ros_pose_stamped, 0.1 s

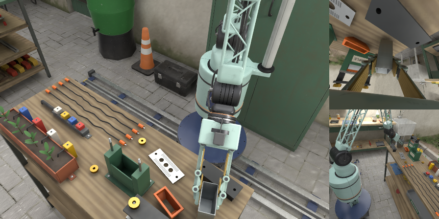R 841 52 932, 76 5 -65, -7 100 0, 48. Base. Camera 1239 35 1695, -67 -21 -71, -30 95 0
pose: {position: {x: 0.8414, y: 0.0517, z: 0.9323}, orientation: {x: -0.029, y: 0.907, z: 0.014, w: 0.419}}
gripper: {position: 0.0476}
base: {forward: 0.0000, left: 0.0000, turn_left: 0.000}

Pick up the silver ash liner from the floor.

pose: {position: {x: 0.8404, y: 0.0514, z: 0.9223}, orientation: {x: -0.029, y: 0.908, z: 0.014, w: 0.418}}
gripper: {position: 0.0344}
